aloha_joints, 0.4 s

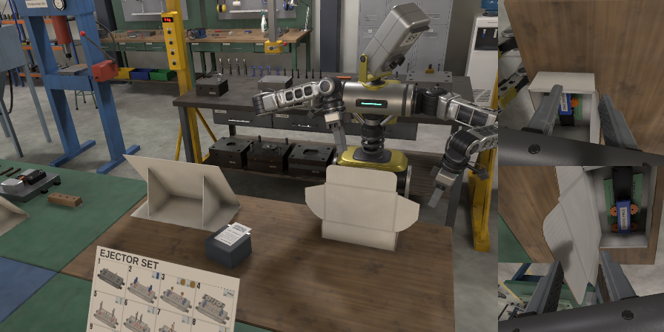R joints 98 31 -71 106 -90 90 -15, 446 -44 340, 31 28 -91, -95 3 -31, 44. L joints 86 53 -78 88 -79 94 -68, 477 254 214, -7 -24 -97, 97 -23 -1, 44. Torso joints 478. Base. Camera 1690 191 939, -81 -37 -46, -38 92 -8
[1.501, 0.926, -1.358, 1.532, -1.376, 1.640, -1.180, 0.40, 1.712, 0.548, -1.235, 1.857, -1.577, 1.570, -0.262, 0.40, 0.478, 0.000, 0.000, 0.000]

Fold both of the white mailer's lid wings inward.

[1.498, 0.866, -1.349, 1.478, -1.381, 1.576, -0.952, 0.40, 1.668, 0.705, -1.192, 1.665, -1.440, 1.660, -0.576, 0.40, 0.478, 0.000, 0.000, 0.000]
